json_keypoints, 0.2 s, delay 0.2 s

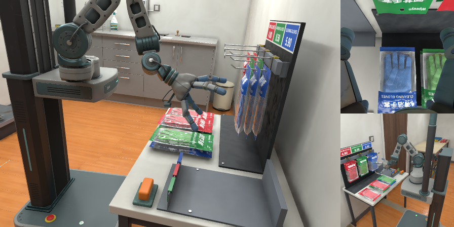R 604 -148 194, 88 -10 -46, 40 67 62, 160, tips 0 -111 145, 111 0 145, 0 111 146, -111 0 145. Base. Camera 525 -979 489, -8 92 -38, 99 11 7
{"arm": {"points": [498.2, -136.1, 249.9, 567.6, -208.8, 138.4, 640.2, -87.4, 250.4], "thumb": [0.0, -111.4, 145.3], "index": [111.5, 0.0, 145.2], "middle": [0.0, 111.4, 145.7], "ring": [-111.4, 0.0, 145.4]}, "base": [0.0, 0.0, 0.000]}

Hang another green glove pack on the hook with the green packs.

{"arm": {"points": [479.2, -131.2, 256.2, 511.1, -198.7, 125.9, 614.2, -80.3, 214.7], "index": [111.5, 0.0, 145.1], "middle": [0.0, 111.3, 145.7], "ring": [-111.4, 0.0, 145.3]}}
